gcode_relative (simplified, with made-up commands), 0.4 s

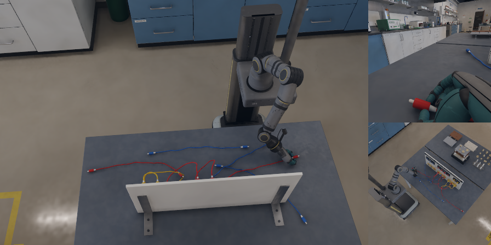R 513 107 -1, -9 73 -68, 99 12 0, 6, tips 14 22 90, 16 46 92, 6 36 62. Base. Camera 1256 -449 1574, -54 0 -84, 6 100 -3

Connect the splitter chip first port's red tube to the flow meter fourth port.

G91 G1 X-0.4 Y-0.5 Z6.8 A0.0 B0.0 C0.0 S0.0
M100 (thumb) 1.2 3.7 -1.9
M100 (index) 1.2 -3.7 -2.0
M100 (middle) 0.0 0.1 -3.0
